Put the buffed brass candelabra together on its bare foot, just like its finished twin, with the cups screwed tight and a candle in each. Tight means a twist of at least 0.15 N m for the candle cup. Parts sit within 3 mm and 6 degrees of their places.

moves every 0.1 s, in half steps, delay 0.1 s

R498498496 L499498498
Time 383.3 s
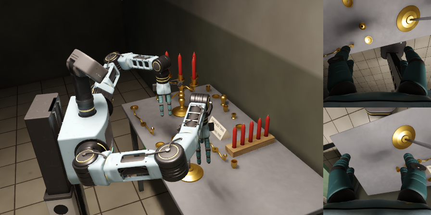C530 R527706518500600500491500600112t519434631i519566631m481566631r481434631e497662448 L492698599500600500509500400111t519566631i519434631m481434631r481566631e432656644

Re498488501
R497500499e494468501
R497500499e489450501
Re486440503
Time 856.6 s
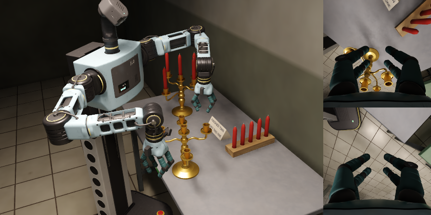C530 R485692478500600500583500444028t519478631i519522631m481522631r481478631e409643478 L544702595498600499593501464034t519525631i519475631m481475631r481525631e538638670

L637556470501508497500
L630566470500508496500
L615572473500508496500
L587572480
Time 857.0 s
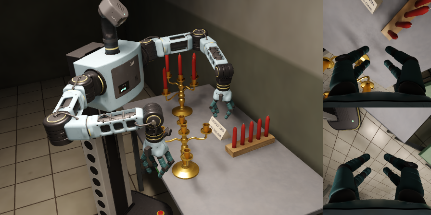C530 R485692477500600500583500444028t519478631i519522631m481522631r481478631e409644478 L564711590498600500591502460034t519525631i519475631m481475631r481525631e541641660

L557564487500506496500
L529544495
hold
hold
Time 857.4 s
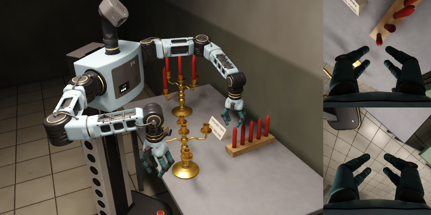C530 R485692477499600500583500444028t519478631i519522631m481522631r481478631e409644478 L574720588499600500590501457034t519525631i519475631m481475631r481525631e542645654

hold
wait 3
L498500501
hold
L497500499
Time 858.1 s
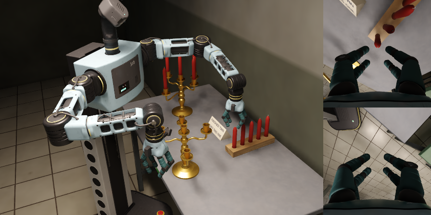C530 R485692477499600500583500444028t519478631i519522631m481522631r481478631e409644478 L574721587500600500590500457034t519525631i519475631m481475631r481525631e542645654

hold
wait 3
L497514499
L498528496
L497544495
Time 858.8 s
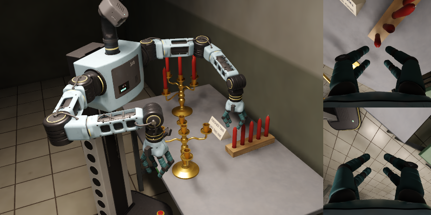C530 R485692477500600500583500444028t519478631i519522631m481522631r481478631e409644478 L574723587500600500590500457034t519525631i519475631m481475631r481525631e542646653

L498554496497500499500
L497560499e499524485
L497562499e500526479
L498554501e498522483
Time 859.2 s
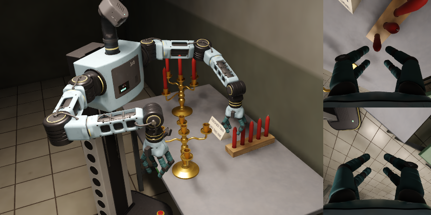C530 R485692477500600500583500444028t519478631i519522631m481522631r481478631e409643478 L574731586500600500590500457034t519525631i519475631m481475631r481525631e542649651

L498544501e499520485
L498528501
hold
hold
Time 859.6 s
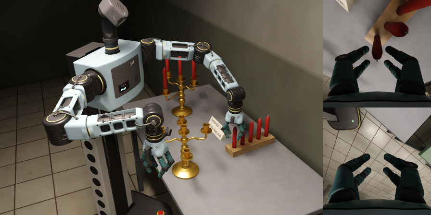C530 R485692477499600500583500444028t519478631i519522631m481522631r481478631e409643478 L574737586500600499590500457034t519525631i519475631m481475631r481525631e542652650

hold
hold
Lt500495500i500505500m500505500r500495500
hold
Lt500495500i500505500m500505500r500495500
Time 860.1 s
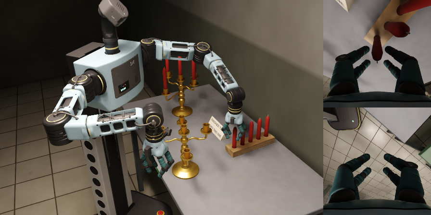C530 R485692477500600500583500444028t519478631i519522631m481522631r481478631e409643478 L574737586500600499590500457027t519522631i519478631m481478631r481522631e542652650

Lt500495500i500505500m500505500r500495500
Lt500495500i500505500m500505500r500495500
Lt500495500i500505500m500505500r500495500
Lt500495500i500505500m500505500r500495500
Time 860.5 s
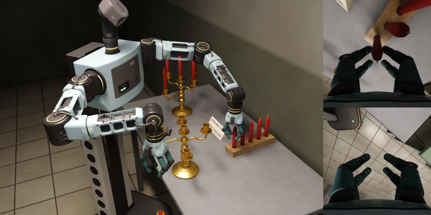C530 R485692477499600500583500444028t519478631i519522631m481522631r481478631e409643478 L574737586500600499590500457018t519517631i519483631m481484631r481516631e542652650

Lt500501500i500500499m500505500r500495500
Lm500505500r500495500
Li500500499m500505500r500495500
Lm500505500r500495500
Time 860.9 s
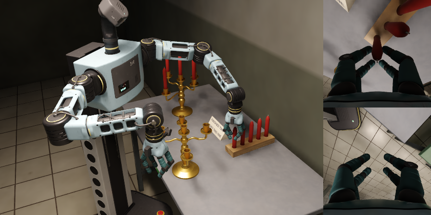C530 R485692477499600500583500444028t519478631i519522631m481522631r481478631e409643478 L574737586500600499590500457019t519518631i519482631m481489631r481511631e542652650

Lt500499500m500505500r500495500
Lm500505500r500495500
Lt500493498i500509497m500508496r500492496
Lt500487495i500518493m500516491r500484491
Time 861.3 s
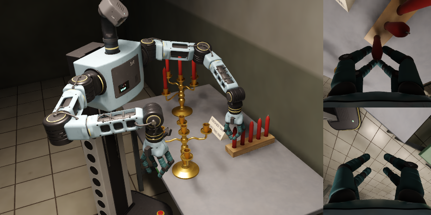C530 R485692477499600500583500444028t519478631i519522631m481522631r481478631e409643478 L574737586500600499590500457017t519516631i519483631m481493631r481506631e542652650

Lm500516491
L497496504i500517494r500485492
L497480504t500489496i500518493m500516492r500485492
L499458503500498500500m500516491r500484491
